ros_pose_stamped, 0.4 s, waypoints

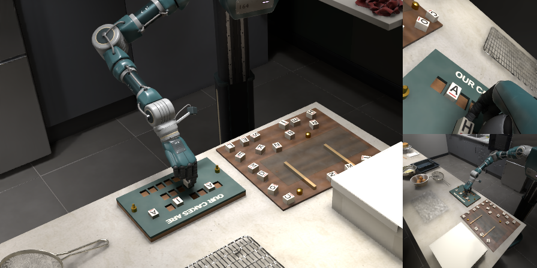R 493 -358 47, 1 1 -100, 96 27 1, 13, tips 15 27 124, 15 65 125, 7 44 63, -10 43 56, -22 42 51. Base. Camera 1990 -693 1268, -80 21 -57, 30 95 -7
pose: {position: {x: 0.4931, y: -0.3581, z: 0.0466}, orientation: {x: -0.605, y: -0.796, z: -0.006, w: 0.000}}
gripper: {position: 0.0128}
thumb: {thumb_x: 0.0150, thumb_y: 0.0267, thumb_z: 0.1240}
index: {index_x: 0.0153, index_y: 0.0645, index_z: 0.1252}
middle: {middle_x: 0.0066, middle_y: 0.0444, middle_z: 0.0628}
ring: {ring_x: -0.0101, ring_y: 0.0433, ring_z: 0.0557}
little: {little_x: -0.0219, little_y: 0.0419, little_z: 0.0512}
base: {forward: 0.0000, left: 0.0000, turn_left: 0.000}

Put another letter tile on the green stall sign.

pose: {position: {x: 0.4930, y: -0.3586, z: 0.0370}, orientation: {x: -0.601, y: -0.799, z: -0.006, w: 0.003}}
gripper: {position: 0.0000}
thumb: {thumb_x: 0.0159, thumb_y: 0.0397, thumb_z: 0.1203}
index: {index_x: 0.0171, index_y: 0.0523, index_z: 0.1216}
middle: {middle_x: 0.0066, middle_y: 0.0445, middle_z: 0.0627}
ring: {ring_x: -0.0102, ring_y: 0.0436, ring_z: 0.0554}
little: {little_x: -0.0212, little_y: 0.0410, little_z: 0.0520}
base: {forward: -0.0005, left: -0.0003, turn_left: 0.000}
